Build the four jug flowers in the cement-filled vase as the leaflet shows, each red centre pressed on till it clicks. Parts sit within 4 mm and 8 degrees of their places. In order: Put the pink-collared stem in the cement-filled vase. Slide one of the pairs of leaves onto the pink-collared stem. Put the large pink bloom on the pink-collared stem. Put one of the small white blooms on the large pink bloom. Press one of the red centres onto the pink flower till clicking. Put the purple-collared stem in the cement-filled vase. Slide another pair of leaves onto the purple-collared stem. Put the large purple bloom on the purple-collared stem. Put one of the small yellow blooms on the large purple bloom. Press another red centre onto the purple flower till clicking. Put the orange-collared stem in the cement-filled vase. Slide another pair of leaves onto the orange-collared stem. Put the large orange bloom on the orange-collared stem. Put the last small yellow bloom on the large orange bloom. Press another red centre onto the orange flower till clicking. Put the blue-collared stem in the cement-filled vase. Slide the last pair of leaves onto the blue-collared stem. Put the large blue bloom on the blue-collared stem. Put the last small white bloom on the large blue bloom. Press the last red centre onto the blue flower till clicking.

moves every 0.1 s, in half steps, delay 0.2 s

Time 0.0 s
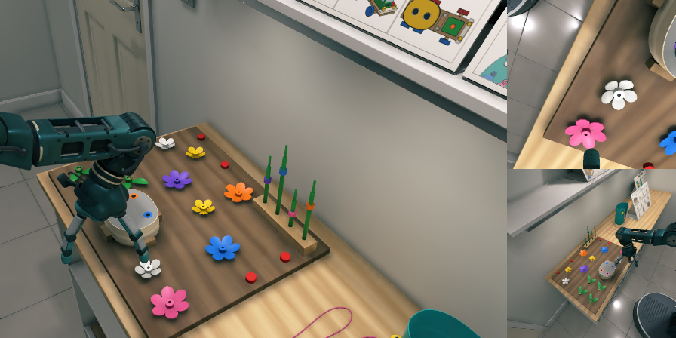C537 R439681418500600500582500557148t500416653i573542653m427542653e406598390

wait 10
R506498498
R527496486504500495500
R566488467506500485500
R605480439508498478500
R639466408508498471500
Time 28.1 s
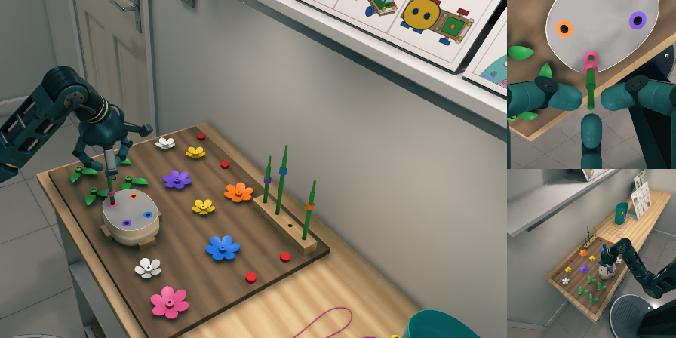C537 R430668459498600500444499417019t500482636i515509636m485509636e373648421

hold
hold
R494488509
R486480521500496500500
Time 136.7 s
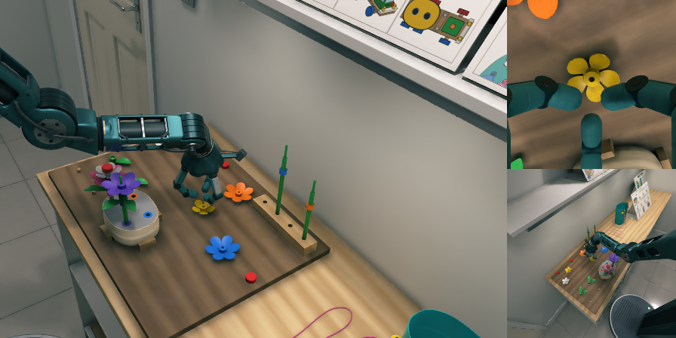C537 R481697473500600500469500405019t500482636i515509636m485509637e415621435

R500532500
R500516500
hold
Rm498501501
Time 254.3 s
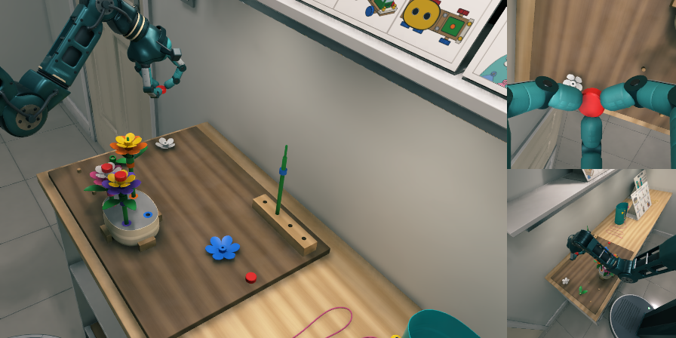C537 R453640501519598509408521467018t500483636i515509636m485509636e392627448

R463502405497518500500
R467502410497512500500
R474502429497506500500
R482502453
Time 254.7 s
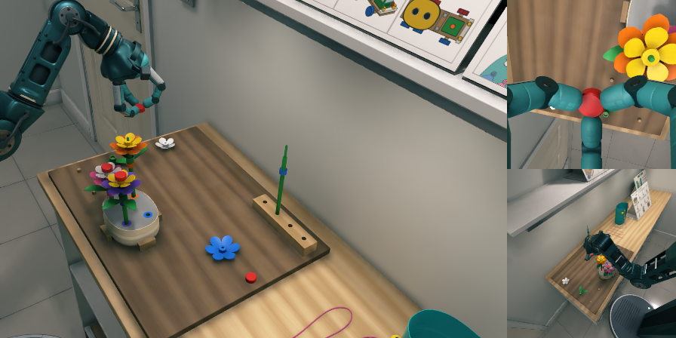C537 R445641482521598506405522480018t500483636i515509636m485509636e383633435

R492502479
hold
hold
hold
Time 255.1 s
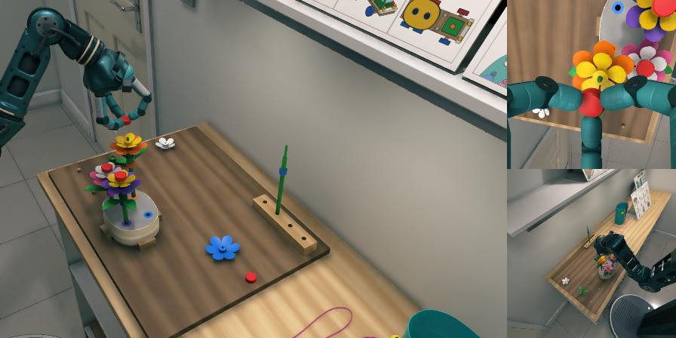C537 R440641468522597504404522484018t500483636i515509636m485509636e378635428

R500516497
R502532496500500497500i481487482m519488484
R502536496i481487482m519488484
R500530500i481487482m519488484
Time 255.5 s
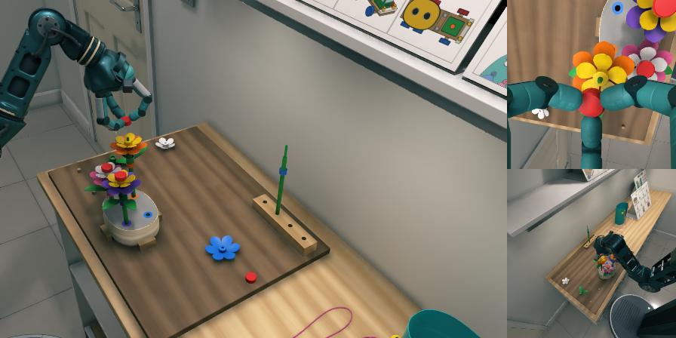C537 R440643468522598504404522483018t500483636i515509636m485509636e377635428

R500518500i481487482m519488484
Ri481487482m519488484
Ri481487482m519488484
Ri481487482m519488484
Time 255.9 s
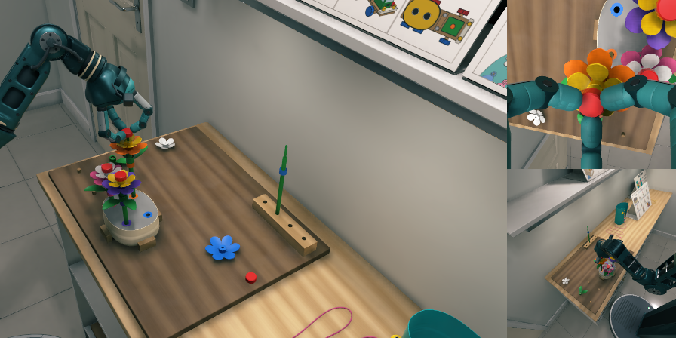C537 R440649468523597504404523483018t500483636i515509636m485509636e374636424

R500500500i481487482m519488484
R500504500i481487482m519488484
R500508500500500497500i481487482m518488484
R500510500i481487482m518488484
R500510500i481487482m518488484
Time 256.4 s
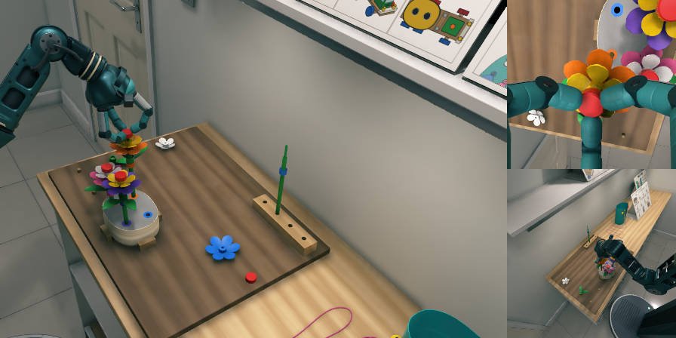C537 R441649468523597504404523483018t500483636i515509636m485509636e373636423

R500510500i481487482m518488484
R500510500i481487482m518488484
R500506500i481487482m518488484
Ri481487482m518488484
